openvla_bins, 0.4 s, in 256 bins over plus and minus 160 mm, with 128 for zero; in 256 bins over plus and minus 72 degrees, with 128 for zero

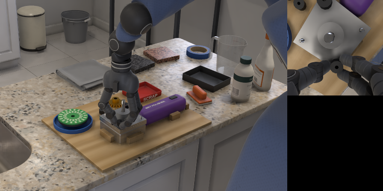R -74 77 1500, -4 88 47, 95 18 -26, 13, tips 0 -19 176, 15 18 178, -15 15 178. Base. Camera 1784, 4 -88 -47

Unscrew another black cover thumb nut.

128 129 126 131 67 96 0 128 128 128 128 127 127 128 128 128 128 128 128
